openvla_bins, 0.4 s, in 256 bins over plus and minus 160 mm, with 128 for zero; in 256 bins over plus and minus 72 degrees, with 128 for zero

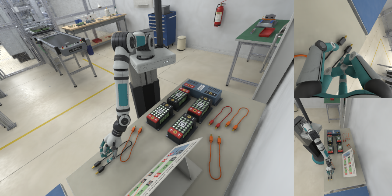R -242 342 805, -43 90 10, -69 -40 61, 25, tips 0 -32 146, -14 5 113, 9 13 147, -9 12 147, 21 7 89. Base. Camera 805, -12 -76 -64

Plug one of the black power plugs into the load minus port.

110 164 127 126 127 130 41 128 128 128 128 128 128 128 128 128 128 128 128 128 128 128 128 128 128
